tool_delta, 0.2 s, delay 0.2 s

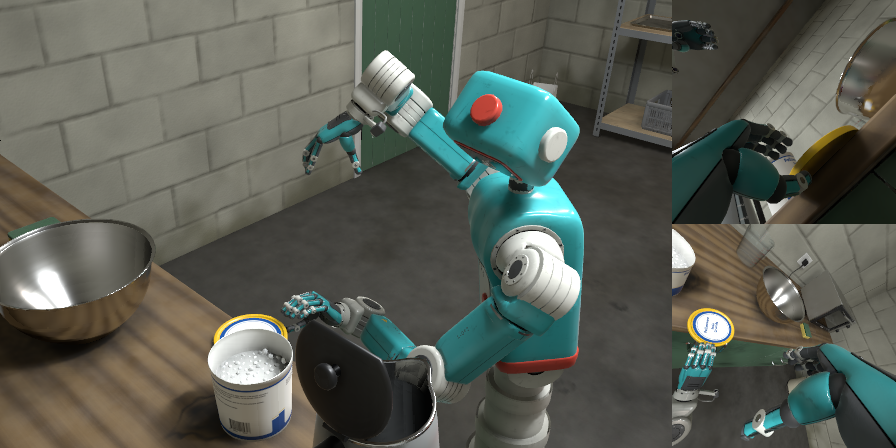R -8 439 942, -1 100 0, -100 -1 4, 63, tips 10 -8 81, 14 69 82, 3 70 83, -8 70 80, -19 69 68. L -83 676 873, -80 12 -59, 10 99 7, 28, tips 10 -12 82, 14 -50 83, 3 -50 83, -8 -50 80, -18 -51 72. Camera 1585, 0 49 87, 100 1 0

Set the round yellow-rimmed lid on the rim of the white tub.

R500500500 L498502527509498499501t499501500m500500500r500500500l500500500
